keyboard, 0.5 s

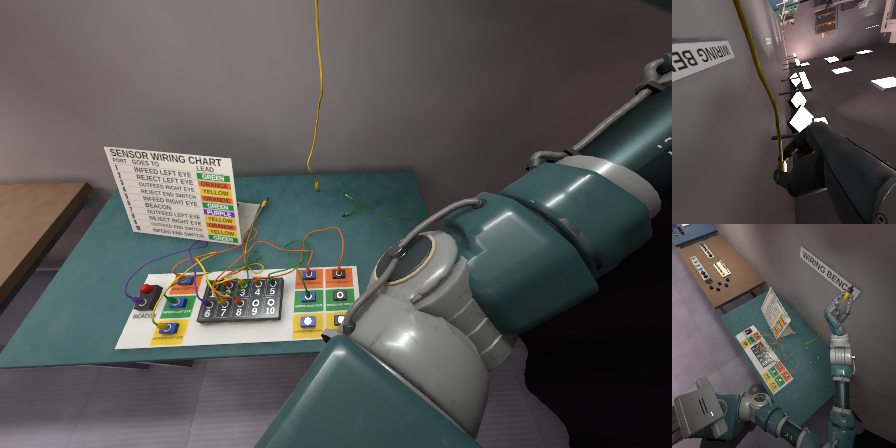R -33 -105 554, -26 -65 71, -95 3 -32, 2, tips 14 36 124, 16 59 125, 7 45 63, -10 43 56, -22 42 50. Base. Head -53 55. Camera 706, 0 82 57, 100 0 0

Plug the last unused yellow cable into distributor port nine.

> x2
